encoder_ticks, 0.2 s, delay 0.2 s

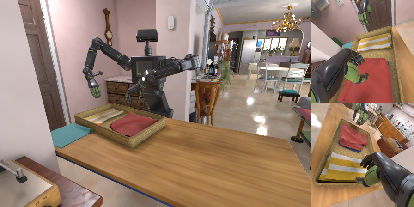R joints -33 139 -8 113 27 32 67, 392 -273 974, -5 13 -99, 50 86 9, 40, tips 15 19 125, 21 74 125, 4 75 125, -13 75 122, -28 77 109. L joints 102 52 -113 111 118 -37 -24, 420 98 985, -12 -14 -98, -36 93 -9, 40, tips 15 -19 124, 21 -75 126, 4 -74 125, -13 -75 122, -28 -77 109. Torso joints 447. Base. Camera 1272 705 1295, -85 -43 -31, -45 89 -1
1669,3624,1956,3339,2355,2407,2807,40,15,19,125,21,74,125,4,75,125,-13,75,122,-28,77,109,3209,2635,762,3309,3394,1630,1772,40,15,-19,124,21,-75,126,4,-74,125,-13,-75,122,-28,-77,109,447,0,0,2048

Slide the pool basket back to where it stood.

1663,3606,1992,3298,2205,2456,2850,40,15,19,125,21,74,125,4,75,125,-13,75,122,-28,77,109,3156,2691,836,3180,3506,1430,1441,40,15,-19,124,21,-75,125,4,-74,125,-13,-75,122,-28,-77,109,447,0,0,2048
